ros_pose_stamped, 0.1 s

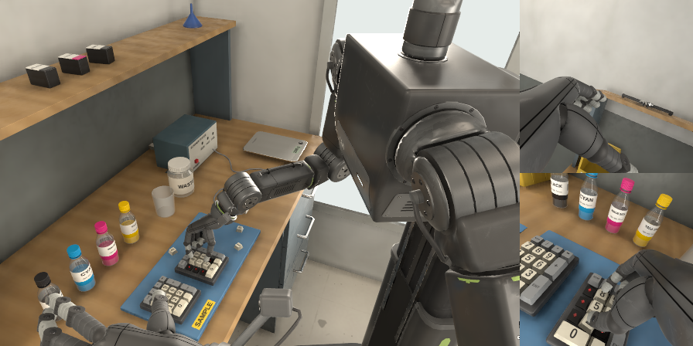R 415 -111 59, 9 38 -92, 91 -40 -8, 18, tips 13 18 104, 13 60 105, 5 37 63, -8 34 55, -18 33 50. L 446 284 423, 51 -82 -26, -82 -38 -42, 81, tips 13 10 103, 18 -89 104, 3 -89 105, -11 -90 102, -24 -88 86. Base. Camera 323 513 732, -7 -82 -57, -100 6 3
right_pose: {position: {x: 0.4152, y: -0.1114, z: 0.0588}, orientation: {x: -0.823, y: -0.531, z: -0.144, w: 0.141}}
right_gripper: {position: 0.0177}
right_thumb: {thumb_x: 0.0130, thumb_y: 0.0181, thumb_z: 0.1044}
right_index: {index_x: 0.0129, index_y: 0.0600, index_z: 0.1054}
right_middle: {middle_x: 0.0054, middle_y: 0.0368, middle_z: 0.0627}
right_ring: {ring_x: -0.0081, ring_y: 0.0341, ring_z: 0.0552}
right_little: {little_x: -0.0178, little_y: 0.0329, little_z: 0.0499}
left_pose: {position: {x: 0.4458, y: 0.2840, z: 0.4230}, orientation: {x: 0.591, y: -0.531, z: 0.583, w: 0.166}}
left_gripper: {position: 0.0806}
left_thumb: {thumb_x: 0.0126, thumb_y: 0.0103, thumb_z: 0.1033}
left_index: {index_x: 0.0178, index_y: -0.0890, index_z: 0.1043}
left_middle: {middle_x: 0.0033, middle_y: -0.0895, middle_z: 0.1053}
left_ring: {ring_x: -0.0106, ring_y: -0.0901, ring_z: 0.1021}
left_little: {little_x: -0.0236, little_y: -0.0879, little_z: 0.0858}
base: {forward: 0.0000, left: 0.0000, turn_left: 0.000}

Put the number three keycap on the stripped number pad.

right_pose: {position: {x: 0.4362, y: -0.1274, z: 0.0593}, orientation: {x: -0.741, y: -0.647, z: -0.114, w: 0.141}}
right_thumb: {thumb_x: 0.0132, thumb_y: 0.0180, thumb_z: 0.1044}
right_index: {index_x: 0.0128, index_y: 0.0597, index_z: 0.1054}
right_middle: {middle_x: 0.0054, middle_y: 0.0368, middle_z: 0.0628}
right_ring: {ring_x: -0.0081, ring_y: 0.0337, ring_z: 0.0551}
right_little: {little_x: -0.0174, little_y: 0.0330, little_z: 0.0499}
left_pose: {position: {x: 0.4459, y: 0.2837, z: 0.4231}, orientation: {x: 0.591, y: -0.532, z: 0.583, w: 0.166}}
base: {forward: 0.0001, left: -0.0001, turn_left: 0.000}
